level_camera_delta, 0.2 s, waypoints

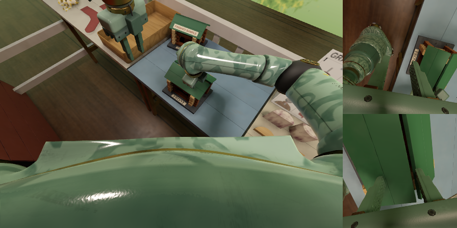R 120 453 360, 27 91 32, 58 -42 70, 53. L -116 277 334, 0 100 0, 63 0 78, 36. Base. Camera 1466, 0 92 39, 100 0 0

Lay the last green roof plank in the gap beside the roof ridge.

R500500500500500500502 L500500500 B500500500
